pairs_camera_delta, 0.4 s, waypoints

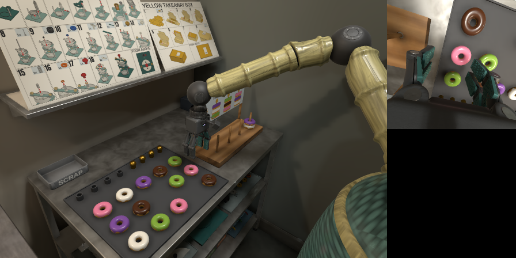R 12 79 963, -4 87 49, -64 35 -69, 74. Base. Camera 647, 4 -87 -49

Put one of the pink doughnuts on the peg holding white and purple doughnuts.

position x=-21 y=+49 z=+1 rotation rx=-0.2 ry=-0.2 rz=+0.2 | base forward=+0 left=+0 turn_left=+0.0
